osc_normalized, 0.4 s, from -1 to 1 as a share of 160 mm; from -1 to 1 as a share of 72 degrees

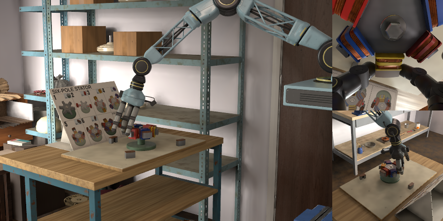R 816 435 953, 17 22 -96, -53 84 10, 34, tips 0 -30 175, 30 95 176, 0 27 177, -30 99 175. Camera -572 1931 1385, 60 -78 -17, -79 -61 0

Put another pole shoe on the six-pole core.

[0.000, 0.000, 0.000, 0.000, 0.000, 0.000, 0.52, 0.000, -0.132, 0.042, 0.000, 0.000, 0.000, 0.000, 0.189, 0.072, 0.000, 0.000, 0.000]
